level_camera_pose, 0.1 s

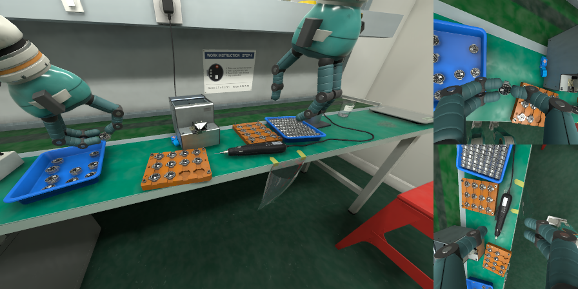R 153 82 300, -6 96 27, 47 26 -84, 63, tips 0 -41 146, 12 39 147, -12 39 146. L -248 152 285, 8 90 42, 85 -29 44, 13, tips 0 16 129, 12 -13 130, -12 -16 131. Base. Head -18 31. Camera 239, 0 52 85, 100 0 0
R538521325494596527547526416063t500500500i500500500m500500500 L438538321508590542585471544013t500500500i500500500m500500500 B500500500 E500500

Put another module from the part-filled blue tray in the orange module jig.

L443537320509589545575464556010t500498499m500503499 E501500
